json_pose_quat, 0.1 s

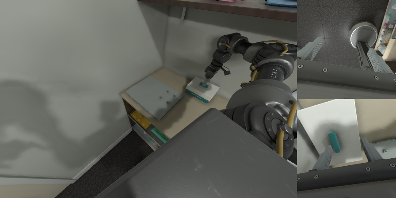R 350 -742 158, 0 0 -100, -20 98 0, 70. L 304 391 389, 0 0 -100, 0 -100 0, 110. Base. Head -34 50. Camera 113 -43 656, 53 -36 -77, -56 -83 0
{"right": {"position": [0.350, -0.742, 0.158], "rotation": [0.001, -0.099, 0.995, -0.002], "gripper": 0.070}, "left": {"position": [0.304, 0.391, 0.389], "rotation": [0.000, -1.000, 0.000, 0.000], "gripper": 0.110}, "base": [0.000, 0.000, 0.000], "head": [-0.598, 0.872]}

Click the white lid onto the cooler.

{"right": {"position": [0.342, -0.726, 0.159], "rotation": [0.000, -0.099, 0.995, 0.000]}, "left": {"position": [0.305, 0.391, 0.388]}}
